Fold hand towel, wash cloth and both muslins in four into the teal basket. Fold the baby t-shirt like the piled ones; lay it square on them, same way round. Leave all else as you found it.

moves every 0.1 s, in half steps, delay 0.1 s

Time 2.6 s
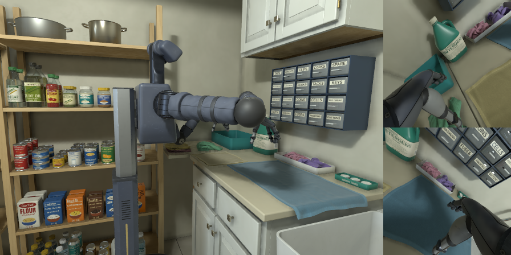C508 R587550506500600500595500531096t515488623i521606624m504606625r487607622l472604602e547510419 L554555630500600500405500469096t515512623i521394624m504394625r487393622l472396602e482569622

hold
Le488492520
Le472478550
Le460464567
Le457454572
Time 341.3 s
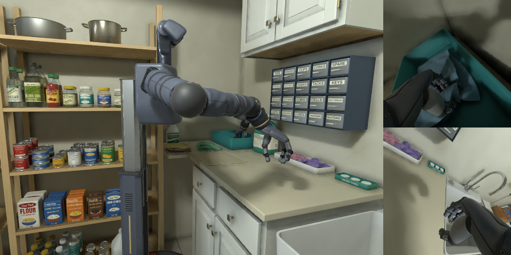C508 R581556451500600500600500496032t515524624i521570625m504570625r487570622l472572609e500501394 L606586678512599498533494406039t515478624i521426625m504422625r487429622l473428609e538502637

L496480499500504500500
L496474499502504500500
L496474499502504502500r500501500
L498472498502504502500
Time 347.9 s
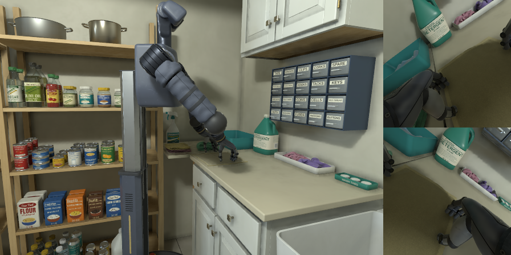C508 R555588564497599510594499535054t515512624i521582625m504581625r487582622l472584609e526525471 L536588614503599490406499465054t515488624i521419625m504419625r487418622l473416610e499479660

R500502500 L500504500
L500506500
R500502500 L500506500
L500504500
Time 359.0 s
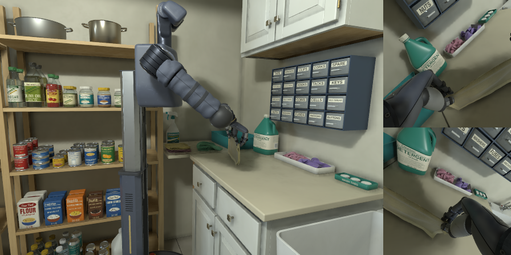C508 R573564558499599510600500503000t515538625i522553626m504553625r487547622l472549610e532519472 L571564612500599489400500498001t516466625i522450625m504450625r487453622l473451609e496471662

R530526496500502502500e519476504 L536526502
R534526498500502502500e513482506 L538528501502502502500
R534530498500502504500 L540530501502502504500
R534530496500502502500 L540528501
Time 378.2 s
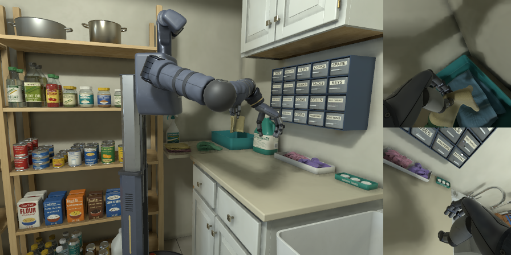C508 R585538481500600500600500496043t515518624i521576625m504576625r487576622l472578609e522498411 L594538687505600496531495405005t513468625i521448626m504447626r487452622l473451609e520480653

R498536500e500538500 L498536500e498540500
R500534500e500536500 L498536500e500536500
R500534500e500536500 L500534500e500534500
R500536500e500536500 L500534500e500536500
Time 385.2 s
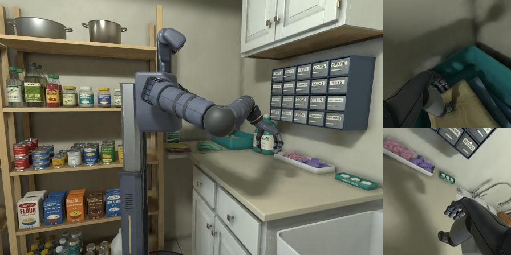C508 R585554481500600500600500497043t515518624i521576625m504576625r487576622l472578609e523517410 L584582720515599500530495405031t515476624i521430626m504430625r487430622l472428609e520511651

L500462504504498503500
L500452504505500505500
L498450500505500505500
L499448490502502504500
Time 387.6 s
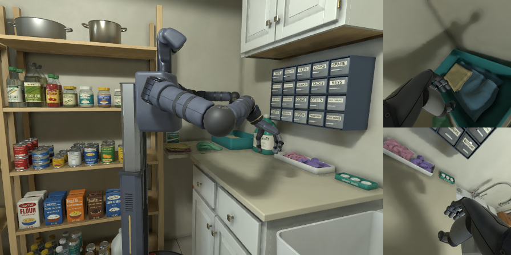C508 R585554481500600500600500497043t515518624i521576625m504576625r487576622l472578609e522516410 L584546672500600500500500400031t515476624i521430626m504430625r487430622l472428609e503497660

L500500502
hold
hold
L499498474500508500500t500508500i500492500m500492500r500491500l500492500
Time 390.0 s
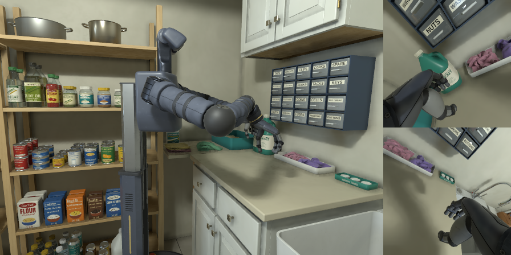C508 R585554481500600500600500497043t515518624i521576625m504576625r487576622l472578609e522516410 L600559594523597512415526454047t515484624i521422626m504422625r487421622l472420609e528504647

L539528443503522490500
L548524452501520490500
L555524457501518492500e531510470
L562524464503518492500
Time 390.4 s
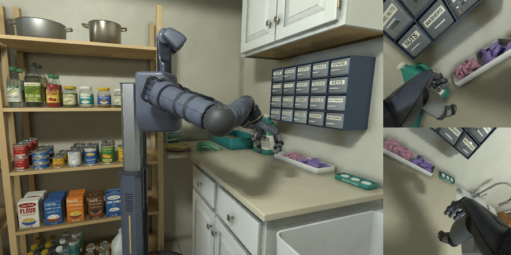C508 R584554481500600500600500497043t515518624i521576625m504576625r487576622l472578609e522516410 L610565582531595510411532469047t515484624i521422626m504422625r487421622l472420609e534509641

L565522468503516490500
L563524474501516492500
L564520478501514492500
L560518482501514492500e521508471
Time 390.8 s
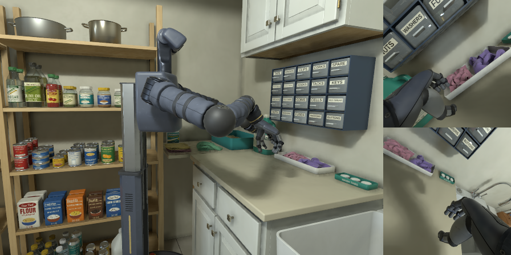C508 R585554481500600500600500497043t515518624i521576625m504576625r487576622l472578609e522517410 L624570575537592507410538481047t515484624i521422626m504422625r487421622l472420609e541512634

L553518485501512494500
L533510492501508496500
hold
hold
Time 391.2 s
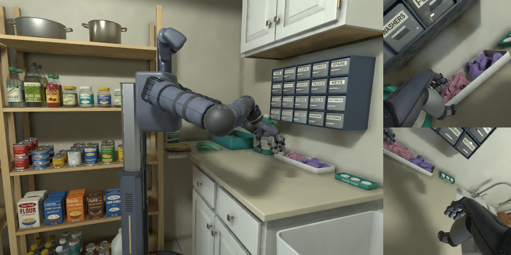C508 R585554481500600500600500497043t515518624i521576625m504576625r487576622l472578609e522516410 L634573572541591505410542489047t515484624i521422626m504422625r487421622l472420609e544514628

hold
hold
hold
L500498502
hold
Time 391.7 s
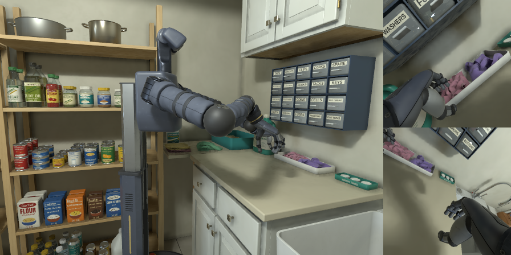C508 R584554481500600500600500497043t515518624i521576625m504576625r487576622l472578609e522516410 L633573572542591505410542488047t515484624i521422626m504422625r487421622l472420609e544514628

hold
hold
L516502498500502500500t500497500i500501500r500503500l500502500
L532502498500504500500t500493500i500504500m500502500
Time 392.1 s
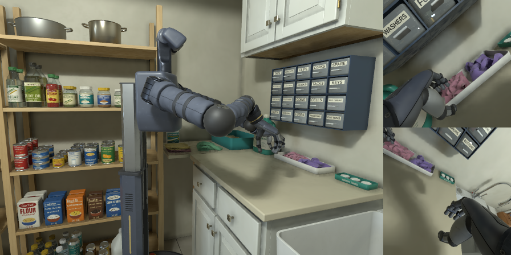C508 R584554481500600500600500497043t515518624i521576625m504576625r487576622l472578609e522516410 L634573573542591505410542488047t515484624i521422626m504422625r487422622l472420609e544514629

L542504497498508500500t500498500i500501500m500501500
L546504496498508500500t500494500i500504500m500502500
L548506500500508502500t500502500i500499500
L548508500500508502500i500499500e521494471
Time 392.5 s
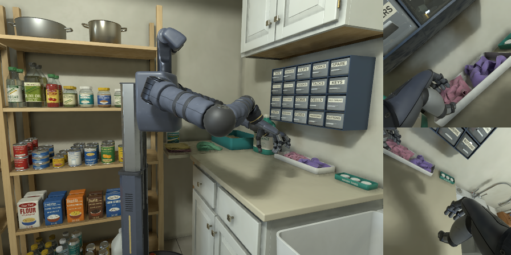C508 R585554481500600500600500497043t515518624i521576625m504576625r487576622l472578609e522516410 L643574572541591503409541493039t516479624i521426626m504424625r487424622l472422609e546514625

L548510500500508504500i500499500
L546510500501508506500
L542512501501506506500
L534512502499506504500
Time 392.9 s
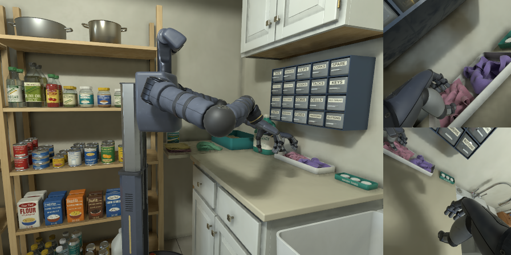C508 R585554481500600500600500496043t515518624i521576625m504576625r487576622l472578609e522517410 L653576572538593501407538498042t515482624i521425626m504424625r487424622l472422609e551513618

L518506502
L506500501
hold
hold
L500502500
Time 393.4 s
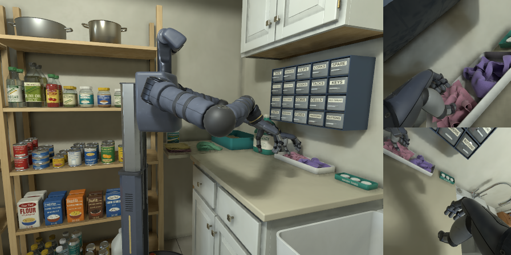C508 R584554481500600500600500497043t515518624i521576625m504576625r487576622l472578609e522517410 L657577572536593499407536500042t515482624i521425626m504424625r487424622l472422609e553514614

L500506500
L500510500500500502500
L502510500
L502510500
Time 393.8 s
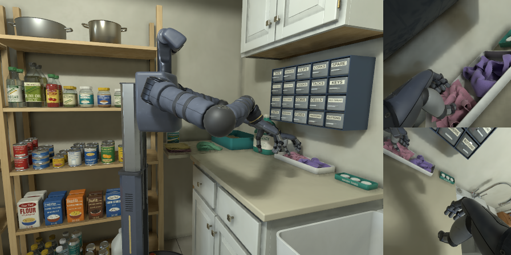C508 R585554481500600500600500497043t515518624i521576625m504576625r487576622l472578609e522517410 L657578572536593499407536500042t515482624i521425626m504424625r487424622l472422609e553514614

L502510500
L502510502500500502500
L502512500
L502512500
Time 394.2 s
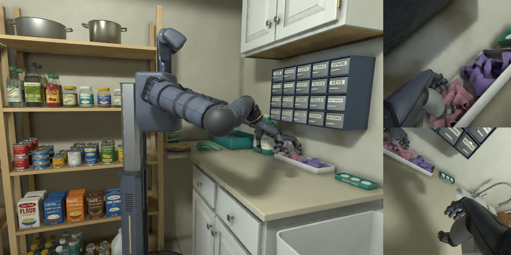C508 R584554481500600500600500497043t515518624i521576625m504576625r487576622l472578609e522517410 L657581572535594499406535500042t515482624i521425626m504424625r487424622l472422609e553515612

L502512500
L502510500500500502500
L502510500
L502510500
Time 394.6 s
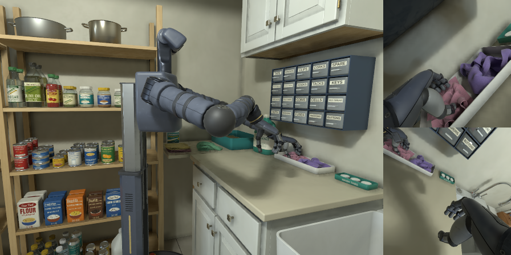C508 R584554481500600500600500497043t515518624i521576625m504576625r487576622l472578609e522517410 L658583572534594499406534500042t515482624i521425626m504424625r487424622l472422609e554517610

L502510502
L502510502
L502510500500500502500
hold
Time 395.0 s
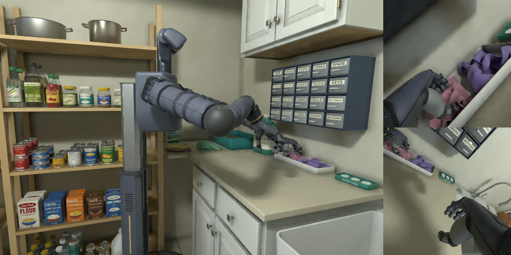C508 R585554481500600500600500497043t515518624i521576625m504576625r487576622l472578609e522517410 L659586573534594500406534500042t515482624i521425626m504424625r487424622l472422609e554518609

hold
hold
hold
L498502500t500499500i500502500m500501500r500503500l500502500
L498504498t500496500i500506500m500505500r500506500l500506500
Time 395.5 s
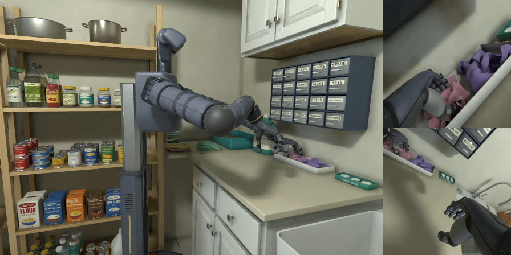C508 R584554481500600500600500497043t515518624i521576625m504576625r487576622l472578609e522517410 L659586573533594500406533500042t515482624i521425626m504424625r487424622l472422609e554518608

hold
L500504496t500496500i500506500m500505500r500506499l500505500
L498504496t500497500i500506500m500505500r500506500l500505500
L498504498t500497500i500506500r500506500l500505500
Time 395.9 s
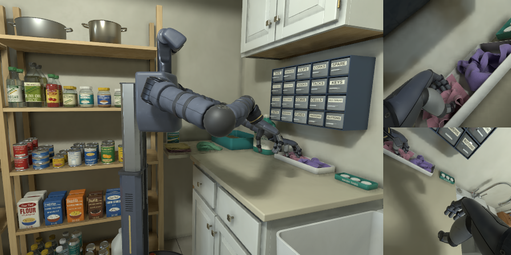C508 R584554481500600500600500497043t515518624i521576625m504576625r487576622l472578609e522517410 L658587572533594500406533500031t515478624i521432626m504430625r487432622l472428609e554519608

L498502500t500496500i500506500m500505500r500505500l500505500
Li500506500m500505500r500506500l500505500
Lt499496500i500506500m500505500r500506500l500505500
L500500500t499496500i500506499m500505500r500506500l500505500
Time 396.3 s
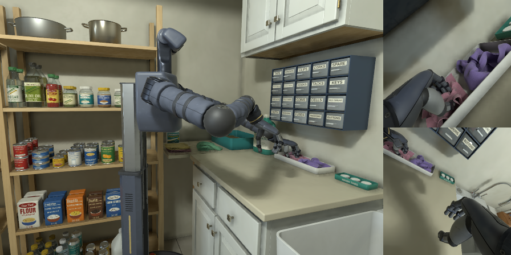C508 R584554481500600500600500497043t515518624i521576625m504576625r487576622l472578609e522517410 L658588572533594500406533500021t516474624i521439626m504436625r487439622l472435609e554519608

Lt500496500i500507499m500505500r500506500l500505500
Lt500495500i500506500m500505500r500506500l500505500
Lt500495500m500505500r500506500l500505500
Lt500495500i500505500m500505500r500506500l500505500
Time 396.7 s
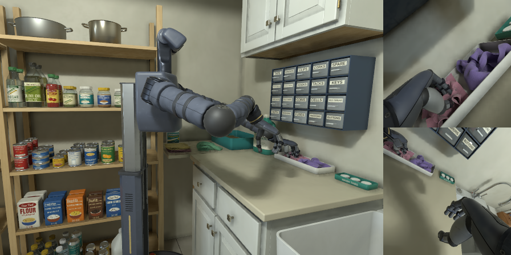C508 R584554481500600500600500497043t515518624i521576625m504576625r487576622l472578609e522517410 L658588572533594500406533500009t515469624i521446626m504442625r487446622l472441609e554519608

Lt500495500i500506499m500505500r500506499l500505500
L498488500500500498500t500495500m500505500l500505500e503488506
L496474500500500496500t500494500m500505500l500505500
L494464501500500496500t500493500m500506500l500504500
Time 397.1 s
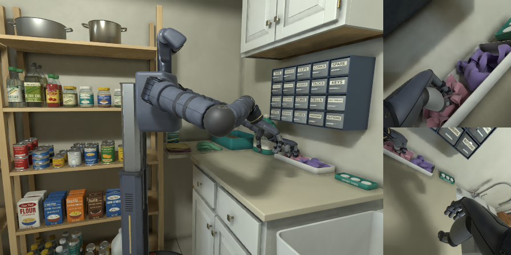C508 R585554481500600500600500497043t515518624i521576625m504576625r487576622l472578609e522516410 L658586572534594500406534500001t515465625i521451625m504448626r487453621l472447609e554518608

L490462497500500496500t500492499
L485462496499500494500t500491497i499505498m500503498
L481466494499500494500t501484495i499509497m500505497
L477470493501500494500t502480492i499512495m501506496
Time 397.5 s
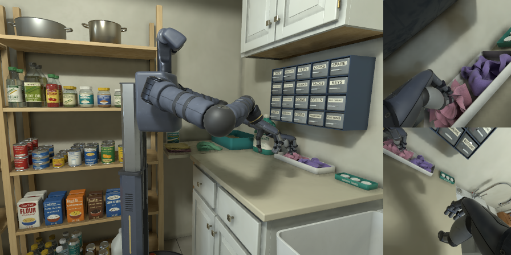C508 R584554481500600500600500497043t515518624i521576625m504576625r487576622l472578609e522516410 L655578571537593499407537500000t515464626i521450626m504449627r487453621l472451609e553515614

L473472491501500494500t502480493
L468476488499500494500
L464482486499500494500
L462486485500500496500i496511496
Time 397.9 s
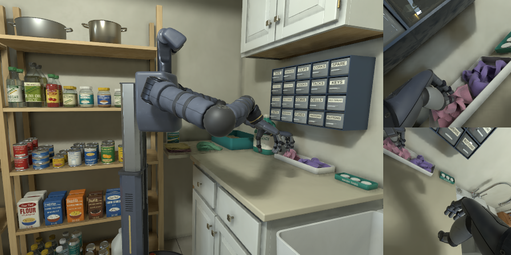C508 R584554481500600500600500497043t515518624i521576625m504576625r487576622l472578609e522516410 L649572569542591500409542500000t516464625i524450626m504449626r487453621l472451609e550514620

L464490484500500496500e490498517
L477494491e495496511
L491498495e500496502
hold
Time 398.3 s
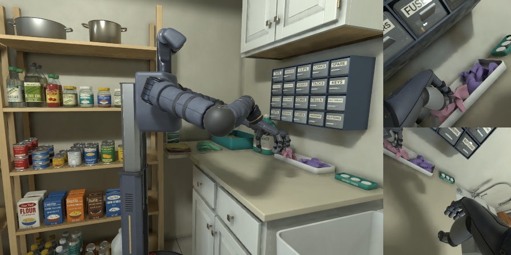C508 R584554481500600500600500496043t515518624i521576625m504576625r487576622l472578609e522517410 L643571566544590499410544500000t515464626i521451625m504449626r487453621l472451609e548514624

hold
hold
hold
L483494492
L466488486500500502500
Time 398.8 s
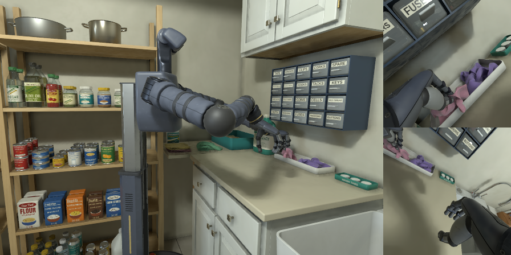C508 R585554481500600500600500497043t515518624i521576625m504576625r487576622l472578609e522516410 L643571566544590499410544500000t515464626i521451625m504449626r487453621l472451609e548513623

L456482483
L453478480500500502500
L451476478500500504500
L451474478500500504500e497482510
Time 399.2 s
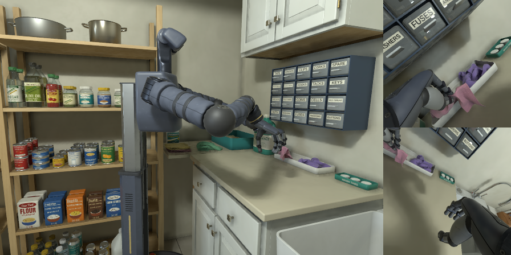C508 R584554481500600500600500497043t515518624i521576625m504576625r487576622l472578609e522516410 L635567563543590499410543500000t515464626i521451625m504449626r487453621l472451609e546512626

L451470478499502508500
L453466480499502512500
L453462482502502514500
L455460481502502514500
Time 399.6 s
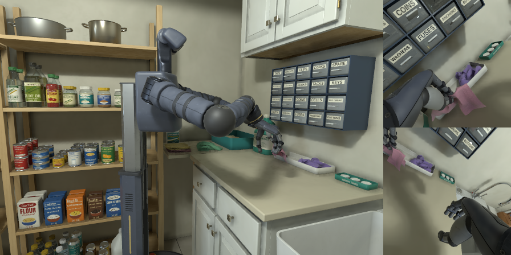C508 R585554481500600500600500497043t515518624i521576625m504576625r487576622l472578609e522516410 L624561558538593499407538500000t515464626i521451625m504449626r487453621l472451609e545508629

L460460483499504512500
L464462484499504512500
L468462488501502512500
L472468489501502510500e502472502
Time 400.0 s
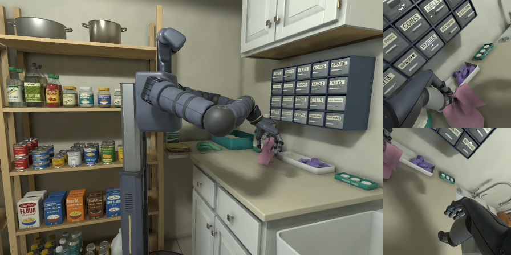C508 R584554481500600500600500497043t515518624i521576625m504576625r487576622l472578609e522516410 L615553554529596498404529503000t515464625i521451625m504449626r487453621l472451609e545503630

L485480492
L496494499500500502500
hold
hold
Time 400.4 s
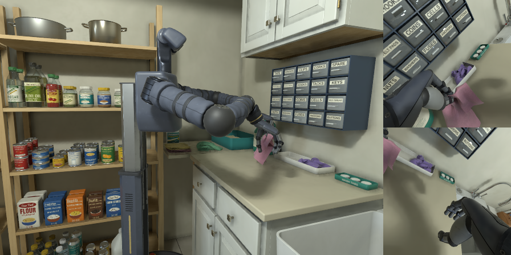C508 R584554481500600500600500497043t515518624i521576625m504576625r487576622l472578609e522516410 L611548553525597499403525504000t515464625i521451625m504449626r487453621l472451609e546500630

hold
hold
hold
hold
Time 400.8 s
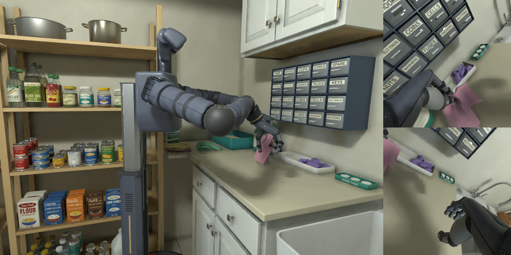C508 R584554481500600500600500497043t515518624i521576625m504576625r487576622l472578609e522516410 L611548553525597499403525504000t515464625i521451625m504449626r487453621l472451609e546500630

hold
hold
hold
hold
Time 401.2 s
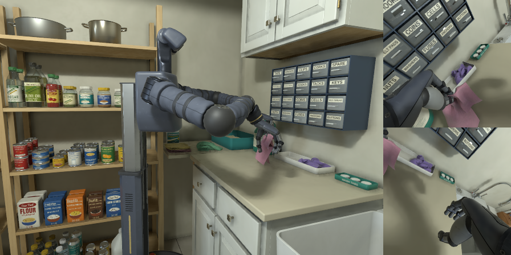C508 R585554481500600500600500497043t515518624i521576625m504576625r487576622l472578609e522516410 L611548553525597499403525504000t515464625i521451625m504449626r487453621l472451609e546500630

hold
hold
hold
hold
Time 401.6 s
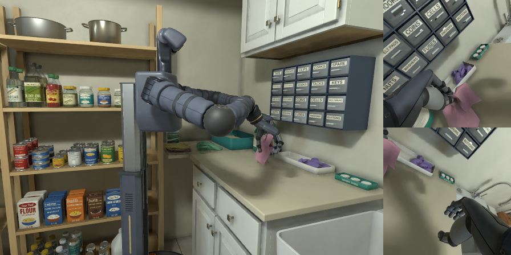C508 R584554481500600500600500497043t515518624i521576625m504576625r487576622l472578609e522516410 L611548553525597499403525504000t515464625i521451625m504449626r487453621l472451609e546500630

hold
hold
hold
hold
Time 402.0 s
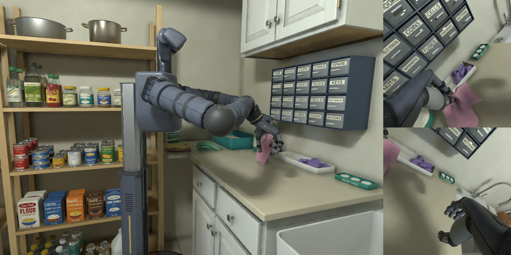C508 R584554481500600500600500497043t515518624i521576625m504576625r487576622l472578609e522516410 L611548553525597499403525504000t515464625i521451625m504449626r487453621l472451609e546500630

hold
hold
hold
L490494497500508502500
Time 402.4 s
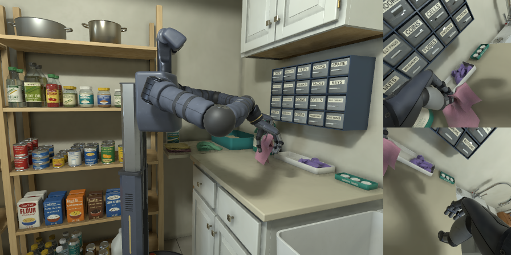C508 R585554481500600500600500497043t515518624i521576625m504576625r487576622l472578609e522516410 L611548553525597499403525504000t515464625i521451625m504449626r487453621l472451609e546500630

L479488493500518504500
L473484491501524506500
L471484492503526506500
L471484492503526506500
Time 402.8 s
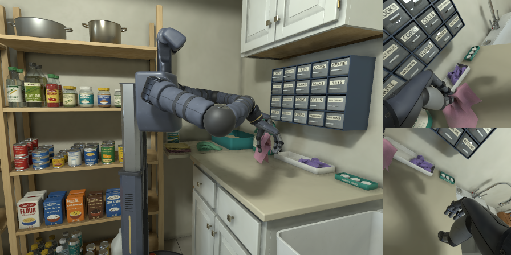C508 R584554481500600500600500497043t515518624i521576625m504576625r487576622l472578609e522516410 L607546551522598497404522517000t515464625i521451625m504449626r487453621l472451609e544498633

L468484490503528506500
L468484488501530506500
L466486488501532506500
L465488490503532508500
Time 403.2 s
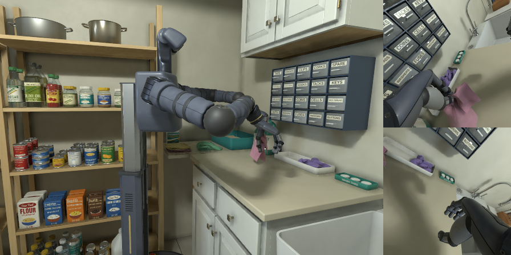C508 R585554481500600500600500497043t515518624i521576625m504576625r487576622l472578609e522516410 L600543549516598494409518537000t515464625i521451625m504449626r487453621l472451609e541496636

L467488490503532508500
L466492488503534508500e489484509
L466494488503536508500e489484511
L466496488503536506500e491488509
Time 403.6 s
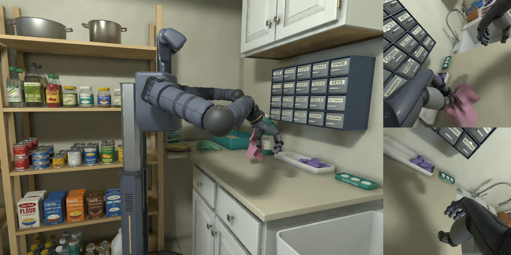C508 R584554481500600500600500496043t515518624i521576625m504576625r487576622l472578609e522517410 L592541546510599493420512559000t515464625i521451625m504449626r487453621l472451609e538493639

L466498488502534504500
L464502488504536501500
L464502488504536501500
L466500488502536502500
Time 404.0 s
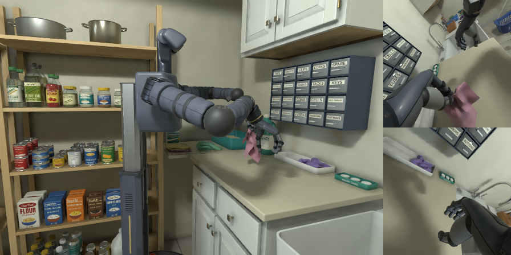C508 R584554481500600500600500497043t515518624i521576625m504576625r487576622l472578609e522517410 L584541544506600494439508579000t515464625i521451625m504449626r487453621l472451609e537491640

L466500488502536502500
L468502490504534501500
L468502490504534501500
L468502490504534503500
